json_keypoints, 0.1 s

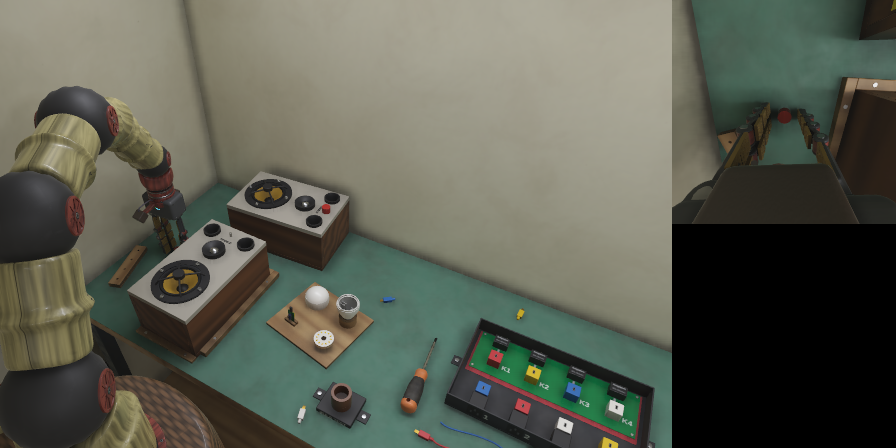R 515 460 26, 0 0 -100, 21 -98 0, 44. Base. Camera -30 -477 954, 61 45 -65, 59 -81 0
{"arm": {"points": [514.0, 459.6, 145.8, 507.9, 490.9, 25.8, 521.2, 428.4, 25.8]}, "base": [0.0, 0.0, 0.000]}

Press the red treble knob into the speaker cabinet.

{"arm": {"points": [513.3, 459.0, 145.4, 510.8, 473.2, 25.4, 516.8, 444.8, 25.4]}}
